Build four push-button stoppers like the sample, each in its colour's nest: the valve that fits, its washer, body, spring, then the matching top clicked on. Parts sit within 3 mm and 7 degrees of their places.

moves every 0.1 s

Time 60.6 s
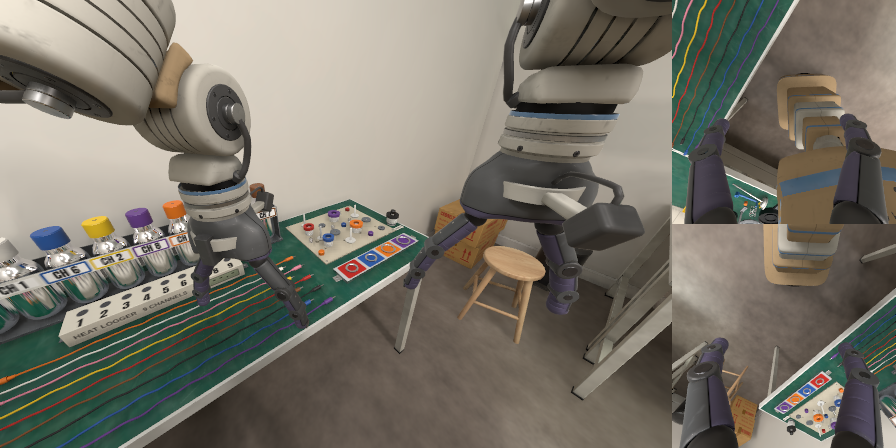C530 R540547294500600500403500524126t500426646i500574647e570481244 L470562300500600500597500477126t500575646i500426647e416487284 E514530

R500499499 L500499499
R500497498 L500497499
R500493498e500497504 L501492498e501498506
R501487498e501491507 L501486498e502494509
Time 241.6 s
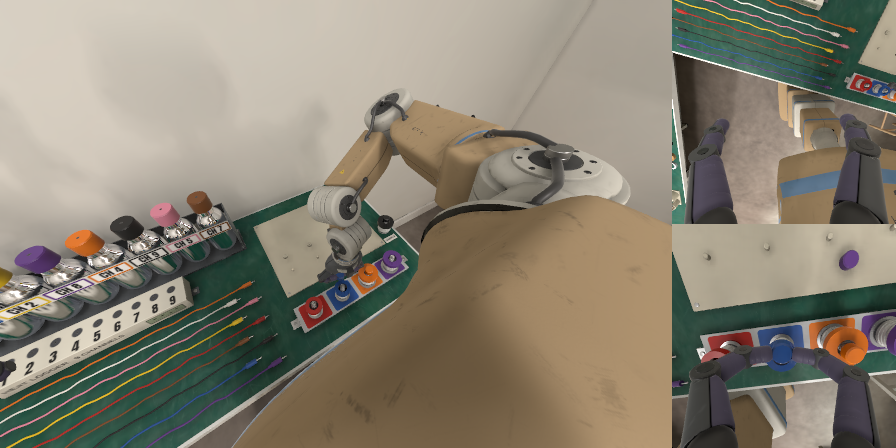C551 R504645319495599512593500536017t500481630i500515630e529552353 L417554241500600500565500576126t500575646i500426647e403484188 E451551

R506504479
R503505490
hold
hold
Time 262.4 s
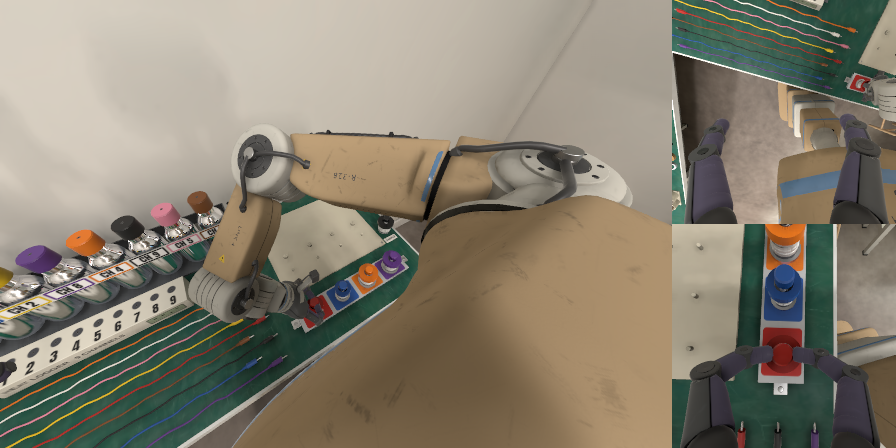C551 R487649303540588525552500414017t500482630i500515631e480548315 L417554240500600500565500576126t500575646i500426647e403485188 E451551

R501500500t500507497i500488495
R501501500t500499500i500500501
Rt500497500i500503500
Rt500495499i500505499
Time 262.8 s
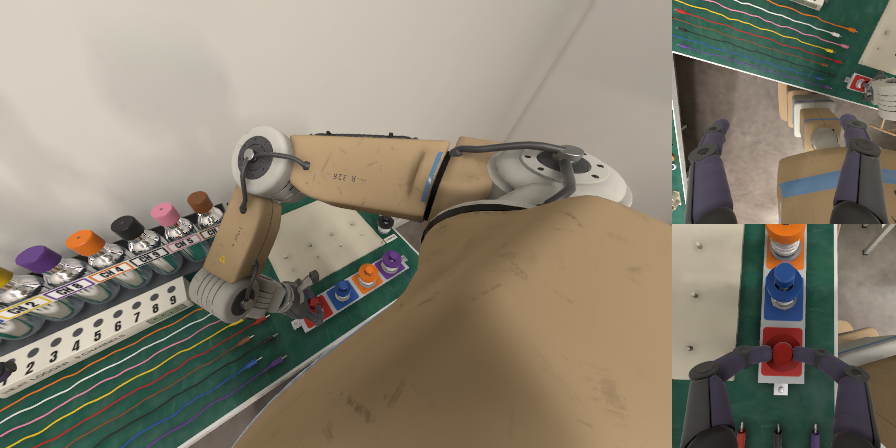C551 R487649303540588525552500414020t500479630i500517632e480549315 L417554240500600500565500576126t500575646i500426647e403485188 E451551

Rt500484500i500518498
R502497501t500482508i500528513
R501489506t500483514i500522514
R500480514t500490512
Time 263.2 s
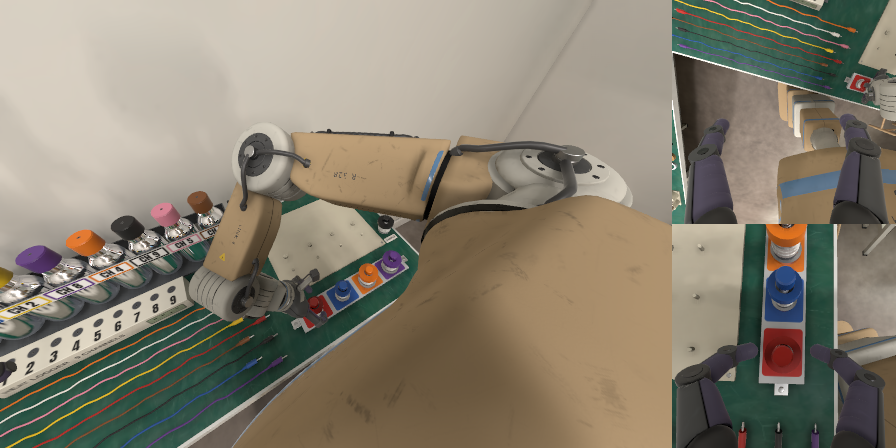C551 R487649304540588525552500414058t500463635i500538639e480547316 L417554240500600500565500576126t500575646i500426647e403485188 E451551

R499476525i500502503
R498475535t500499502i500499501
R497475540
R497475540
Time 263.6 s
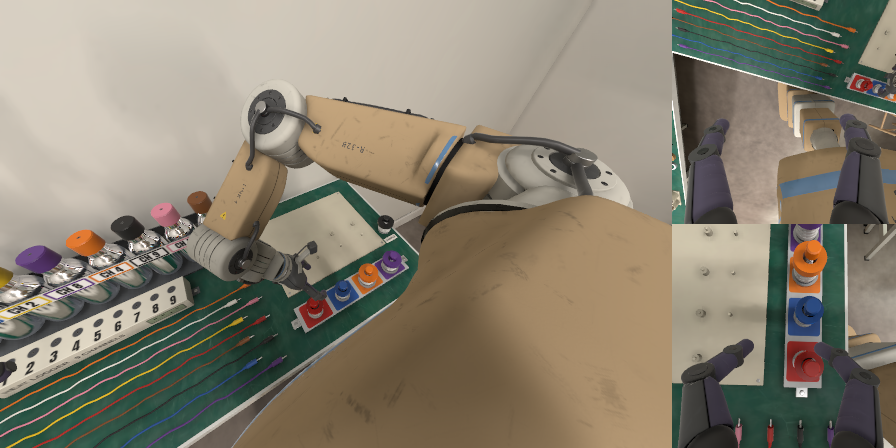C551 R486639315540588524552500414070t500456645i500544645e484538325 L417554241500600500565500576126t500575646i500426647e403485188 E451551

R497476539
R497476539500500500500e513478514
R498477538e512479511
R498479534
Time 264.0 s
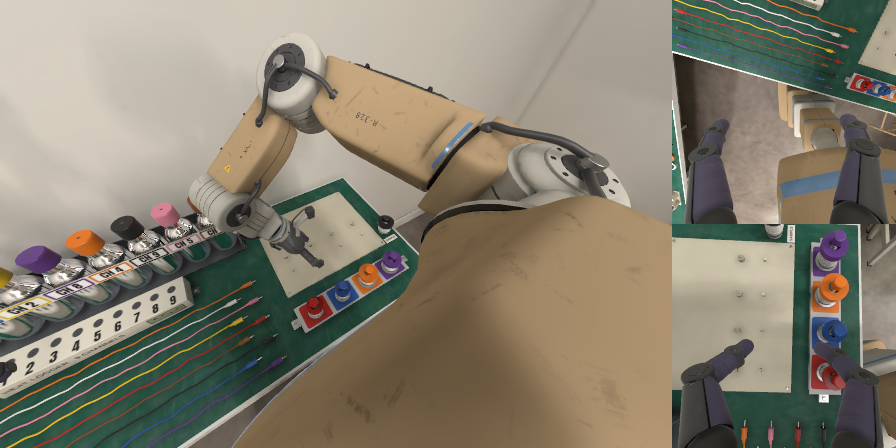C551 R484628334540588524552500414070t500456645i500543645e490528332 L417554240500600500565500576126t500575646i500426647e403485188 E451551

R498483526
R499488518
R500494509
hold
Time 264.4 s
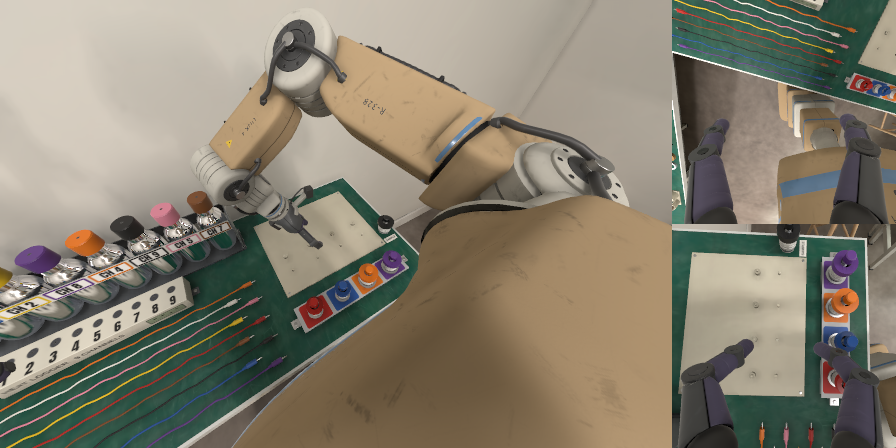C551 R483623343540588524552500414070t500456645i500543645e493524333 L417554240500600500565500576126t500575646i500426647e404484188 E451551

hold
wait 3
R501499498
hold
hold
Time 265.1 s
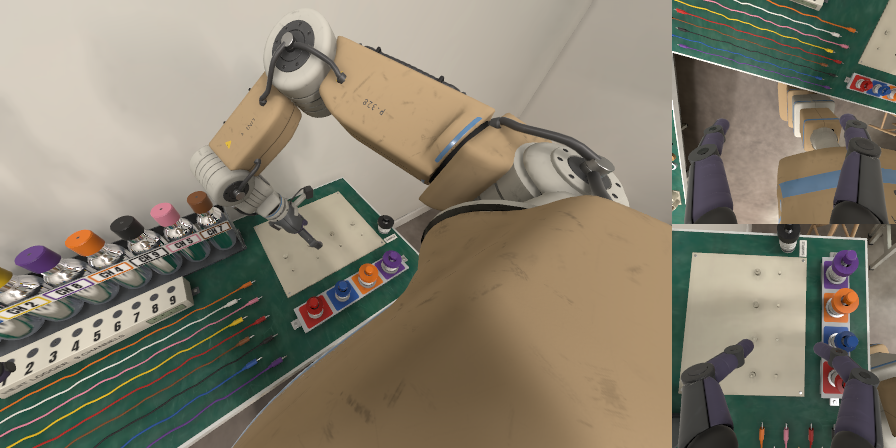C551 R483623342540588524552500414070t500456645i500543645e493524333 L417554240500600500565500576126t500575646i500426647e404484188 E451551

hold
hold
hold
hold
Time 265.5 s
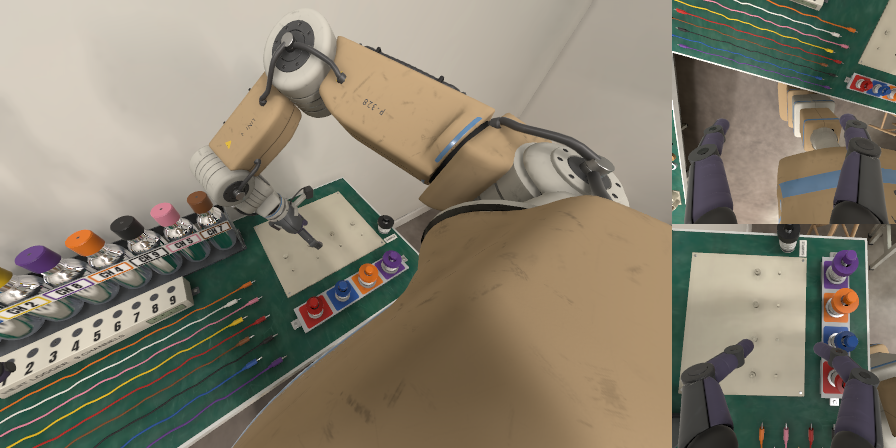C551 R483623342540588524552500414070t500456645i500543645e493524333 L417554240500600500565500576126t500575646i500426647e404484188 E451551

hold
hold
hold
hold
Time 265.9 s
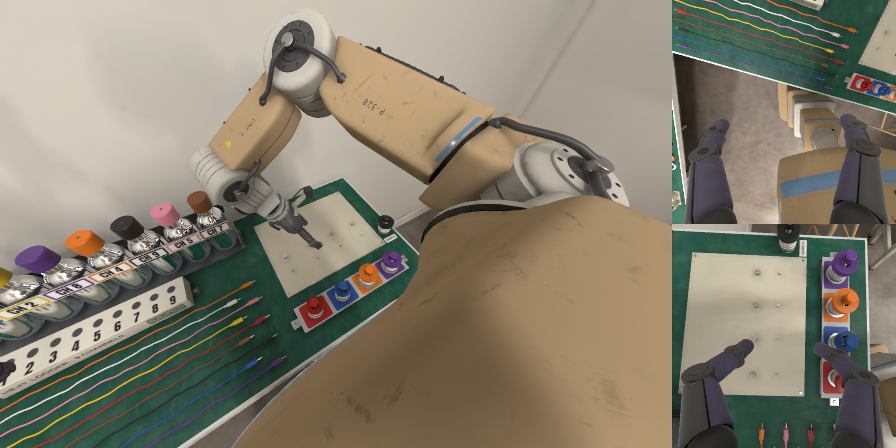C551 R483623342540588524552500414070t500456645i500543645e493524333 L417554240500600500565500576126t500575646i500426647e404484188 E451551

done
